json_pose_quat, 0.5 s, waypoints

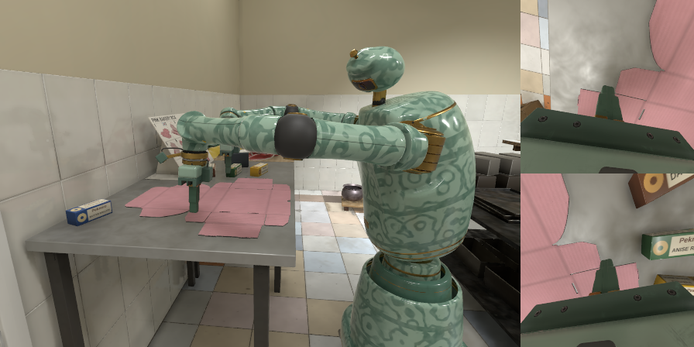R 683 -194 853, 6 -6 -100, 0 -100 6, 0. L 682 240 853, 6 5 -100, 0 -100 -5, 0. Base. Camera 427 942 1131, 10 -96 -25, -99 -11 0
{"right": {"position": [0.683, -0.194, 0.853], "rotation": [0.029, 0.999, 0.000, 0.029], "gripper": 0.000}, "left": {"position": [0.682, 0.240, 0.853], "rotation": [0.025, -0.999, 0.002, -0.028], "gripper": 0.000}, "base": [0.000, 0.000, 0.000]}

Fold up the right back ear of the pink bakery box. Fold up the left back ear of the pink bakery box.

{"right": {"position": [0.688, -0.193, 0.833], "rotation": [0.029, 0.999, -0.001, 0.034]}, "left": {"position": [0.687, 0.240, 0.833], "rotation": [0.019, -0.999, 0.002, -0.030]}, "base": [0.000, 0.001, 0.000]}
